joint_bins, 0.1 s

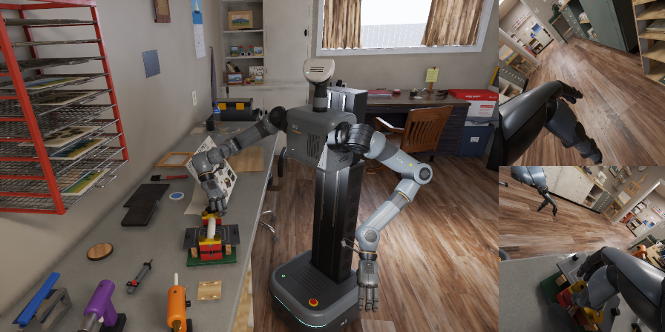R joints 39 44 -35 106 81 -75 -33, 543 -79 869, 0 0 -100, 11 99 0, 32, tips 17 23 124, 26 70 125, 6 71 125, -13 40 65. L joints -52 36 -9 116 -21 -43 83, 241 435 634, 0 0 -100, -71 -70 0, 96, tips 17 13 122, 29 -106 123, 6 -107 125, -18 -107 121. Torso joints 605. Base. Camera 1058 924 1568, -51 -76 -41, -82 57 -4

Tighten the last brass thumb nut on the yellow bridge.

129 125 126 129 125 129 132 82 128 128 128 128 128 128 128 128 128 128 128 128 128 128 128 128 128 128 128 255 128 128 128 128 128 128 128 128 128 128 128 128 128 128 128 128
